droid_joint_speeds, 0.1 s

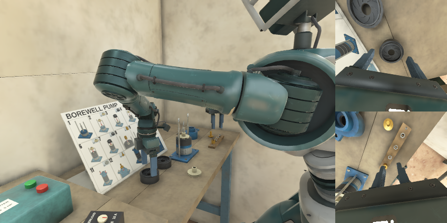R joints 81 81 -86 123 -95 86 -92, 355 -347 100, 1 -2 -100, -71 -71 1, 31. L joints 103 23 -122 96 -80 63 -57, 463 96 52, 1 0 -100, -83 55 -1, 88. Torso joints 324. Base. Camera 37 639 410, 52 -83 -22, -85 -52 -3

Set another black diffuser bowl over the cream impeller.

[0.00, 0.00, 0.00, 0.00, 0.00, 0.00, 0.01, 0.72, -0.13, -0.06, -0.13, -0.06, -0.10, -0.19, 0.05, 0.20, 0.002, 0.000, 0.000, 0.00]
